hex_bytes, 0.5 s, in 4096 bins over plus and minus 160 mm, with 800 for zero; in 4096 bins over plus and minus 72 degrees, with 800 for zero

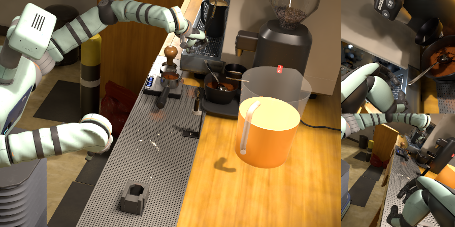R -118 932 1180, -27 95 17, 53 0 85, 10, tips 14 24 90, 15 55 91, 6 37 62. L 173 884 1755, 5 96 29, -85 19 -49, 8, tips 14 -25 91, 15 -54 92, 6 -36 62. Camera 1050, 5 55 83, 100 -9 0

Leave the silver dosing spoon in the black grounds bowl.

7FB801801800800800E138008008008008008008008008007B893176A800800800C3B7F48818007E67897FD800800800
